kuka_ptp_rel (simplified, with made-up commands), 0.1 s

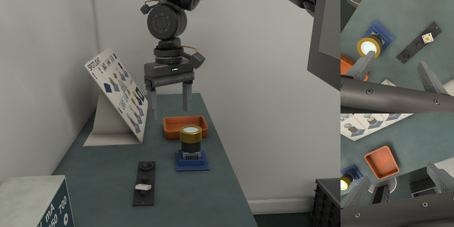R joints 129 41 -129 98 -75 26 140, 528 -378 278, 0 0 -100, 0 -100 0, 110. L joints 117 -10 -124 93 -50 25 -37, 486 -31 176, 0 0 -100, 78 63 0, 84. Torso joints 738. Base. Camera 400 617 414, 12 -93 -35, -99 -12 -3

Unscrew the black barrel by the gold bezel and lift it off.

R: PTP_REL {A1 -0.03, A2 0.06, A3 -0.01, A4 0.04, A5 0.03, A6 -0.05, A7 0.00}
L: PTP_REL {A1 -0.63, A2 -1.18, A3 0.50, A4 -0.53, A5 -0.25, A6 -0.41, A7 -10.53}
